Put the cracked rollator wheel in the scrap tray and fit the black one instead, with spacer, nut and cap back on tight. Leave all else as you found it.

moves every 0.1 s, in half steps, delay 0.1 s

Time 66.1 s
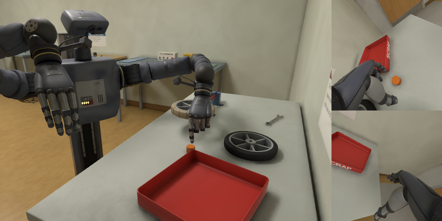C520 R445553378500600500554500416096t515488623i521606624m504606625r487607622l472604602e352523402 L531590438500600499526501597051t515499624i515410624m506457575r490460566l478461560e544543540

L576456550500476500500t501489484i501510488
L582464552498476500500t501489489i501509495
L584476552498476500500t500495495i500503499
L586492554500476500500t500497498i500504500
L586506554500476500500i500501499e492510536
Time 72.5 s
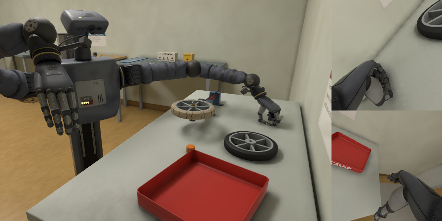C520 R445552378500600500554500416096t515488623i521606624m504606625r487607622l472604602e352523402 L624609496503600496432505573006t518469606i518439608m507457570r490460562l479461556e542554561

Li505523485m500500497r500500497l500499498
hold
L502502500t502478487m500500497r500499497l500500498
L502496500
L500480500i505523484m500500497l500499498
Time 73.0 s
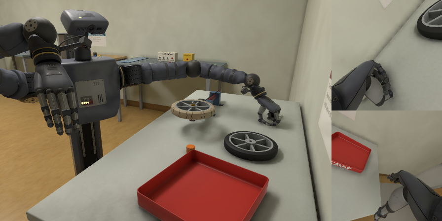C520 R445552378500600500554500416096t515488623i521606624m504606625r487607622l472604602e352523402 L624609496503600496432505573006t518469607i518440609m507457566r491459558l479460553e542554561

L500460500m500499498r499499499
L498438500
L500422500
L500412500t502478485i505522484m500499499r500499499l500499499
L500406500e498468490
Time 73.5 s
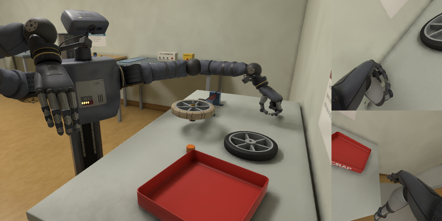C520 R445552378500600500554500416096t515488623i521606624m504606625r487607622l472604602e352523402 L624594496503600496432505573006t518469607i518440609m507456563r490458557l478459552e542552561

L500398500e499466484
L498392500e501466478
L498394500e501460470
L500394500e500454462
L500398500e498452456
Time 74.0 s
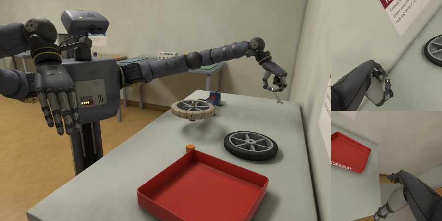C520 R445552378500600500554500416096t515488623i521606624m504606625r487607622l472604602e352523402 L624563496503600496432505573006t519468607i518440609m507455562r490458556l478458551e542540554

L498406498e494452454
L498430498
L500456500
L502480502
hold
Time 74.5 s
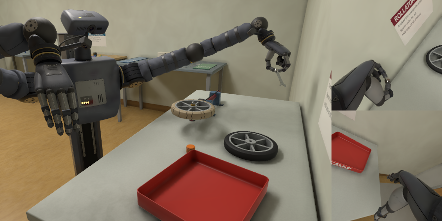C520 R445552378500600500554500416096t515488623i521606624m504606625r487607622l472604602e352523402 L624546496503600496432505573006t519468607i518440609m507455562r490458556l478458551e541532545

L500500500
hold
hold
B500500510
B500500524
R502500502 L502500504 B500500533
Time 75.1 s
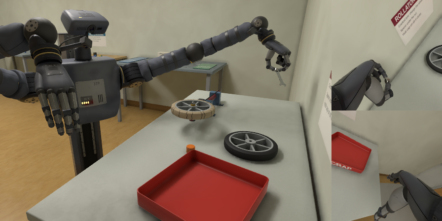C520 R446553379500600500555500417096t515488623i521606624m504606625r487607622l472604602e353523402 L624546498503600496431505573006t519468607i518440609m507455562r490458556l478458551e541531545

L502500506 B500500527
hold
R496500496 L496496494
hold
hold
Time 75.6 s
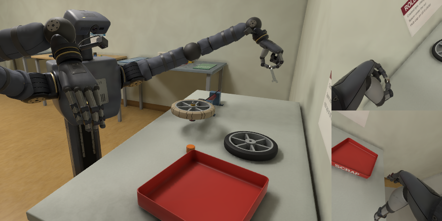C520 R457552382500600500561500421096t515488623i521606624m504606625r487607622l472604602e362523398 L625546514504600496426505567006t519468607i518440609m507455562r490458556l478458551e538531555

hold
hold
hold
hold
R488500501
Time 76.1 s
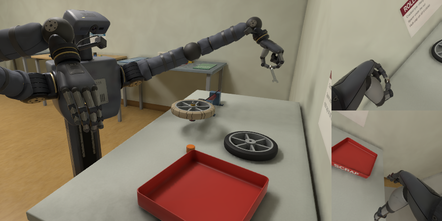C520 R456553382500600500561500421096t515488623i521606624m504606625r487607622l472604602e362523398 L625546513504600496426505567006t519468607i518440609m507455562r490458556l478458551e539531555

R478500503
R464498504
R456500506
R462500504
R474498503 Lt500478485r500499500
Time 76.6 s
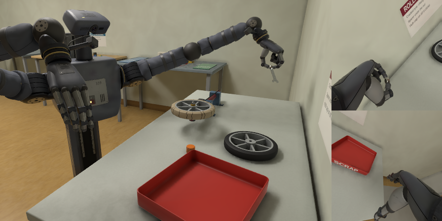C520 R449553383500600500561500421096t515488623i521606624m504606625r487607622l472604602e355525399 L625546513504600496426505567006t519468607i518440609m507455562r490458556l478458551e539531555

R486498501
hold
hold
L486502493500510500500
L469506485500524500500
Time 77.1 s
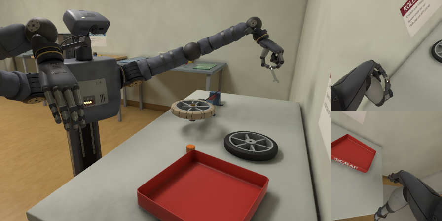C520 R445552383500600500561500421096t515488623i521606624m504606625r487607622l472604602e352526399 L625546513504600496426505567006t518468607i518440609m507455562r490457556l478458551e539531555

L445510473500540500500
L424514462500556500500
L412518458500566500500
L406520454500570500500
L404520451500570500500e501514512
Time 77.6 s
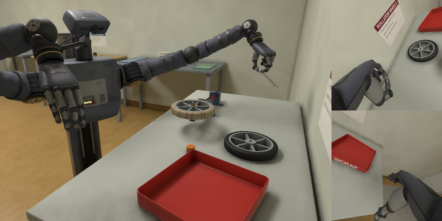C520 R445552383500600500561500421096t515488623i521606624m504606625r487607622l472604602e352526399 L609550505502600495461505592006t518468607i518440609m507455562r490457556l478458551e538537563

L404520451500572502500e502508500
L404520453500572502500e504506492
L406520452500572502500e505506486
R500500500 L406520452500572502500e507504478
L404520449500572502500e507502472
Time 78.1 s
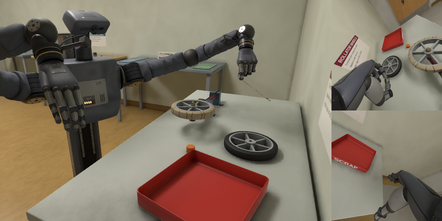C520 R445552383500600500561500421096t515488623i521606624m504606625r487607622l472604602e352525399 L580556491499600495533505594006t518468607i518440609m507455562r490457556l478458551e539541563

L404522449500570502500e508500466
L404520449500570502500e508500460
L404520451500572500500e510498450
L406520452500572500500e509494444
L406520454500570502500e507494440
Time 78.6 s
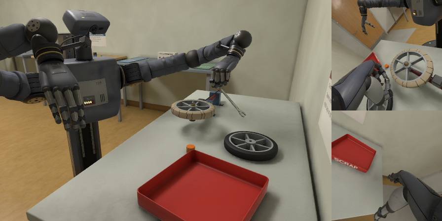C520 R445552383500600500561500421096t515488623i521606624m504606625r487607622l472604602e352526399 L553562478497600497585504552006t518468607i518440609m507455562r490457556l478458551e542540551

L412522458500566502500e505498440
L429526479500552502500e502500464
L450528502500536502500e503506486
L473528525500518500500
L490530538500506500500
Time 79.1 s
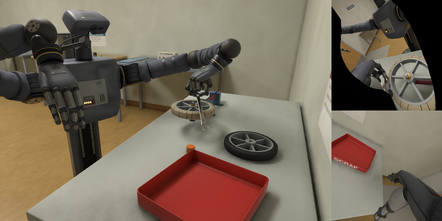C520 R445553383500600500561500421096t515488623i521606624m504606625r487607622l472604602e352526399 L535568472495600500600505507006t518468607i518440609m507455562r490457556l478458551e542540543

L496524534
L499514522
L500506510
L500502504
hold
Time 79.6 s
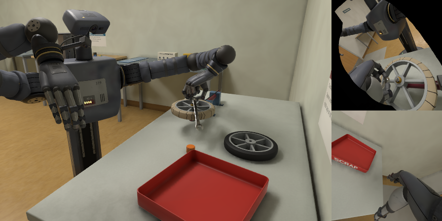C520 R445552383500600500561500421096t515488623i521606624m504606625r487607622l472604602e352526399 L533573479495600500600505505006t517468607i518440609m507455562r490457556l478458551e543544550

hold
hold
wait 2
L500500502
hold
hold
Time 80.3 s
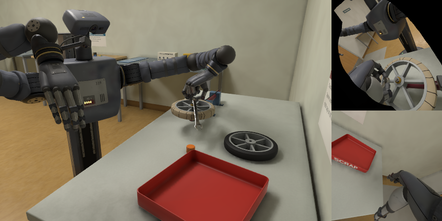C520 R445552383500600500561500421096t515488623i521606624m504606625r487607622l472604602e352526399 L533573479495600500600505505006t517468607i518439609m507455562r490457556l478458551e543544550

hold
L500502510500500494500
L499504522501500486500
L497508528501500482500
L497512528501500482500
L499514518501500488500
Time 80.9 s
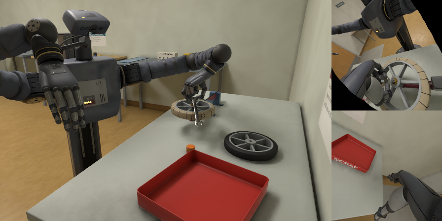C520 R445552383500600500561500421096t515488623i521606624m504606625r487607622l472604602e352526399 L533575483504600500600496505006t516468607i518439609m507455562r490457556l478458551e542544554

L500512506
L498510498
L498508496
L498508496
L500508498
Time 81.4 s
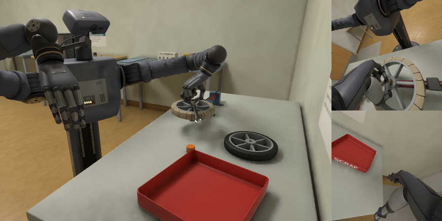C520 R445552383500600500561500421096t515488623i521606624m504606625r487607622l472604602e352526399 L533577485509600500599491505006t516468607i518439609m507455562r490457556l478458551e542545557

L502506502
L504506504500498500500
L504504506500486500500
L504504508502480500500
L504504508502494502500
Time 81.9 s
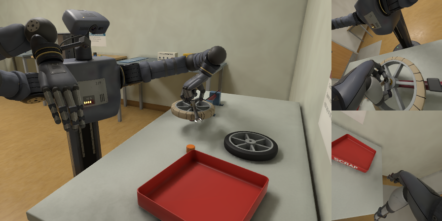C520 R445553383500600500561500421096t515488623i521606624m504606625r487607622l472604602e352526399 L533578485509600500599491509006t515468607i518439609m507455562r490457556l478458551e542546558

L502504504500514502500
L502502502496528502500e500490490
L502502504492530504500
L502502504492512506500
L502502504492490508500
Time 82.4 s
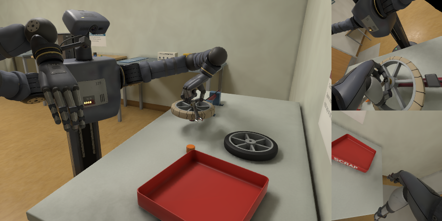C520 R445553383500600500561500421096t515488623i521606624m504606625r487607622l472604602e352526399 L534579485507600496600493497006t517468607i518439610m507455562r490457556l478458551e542545557

L502502504492478508500
L500504502490474506500
L500504502488488505500
L500502500486506507500
L500504500490516508500
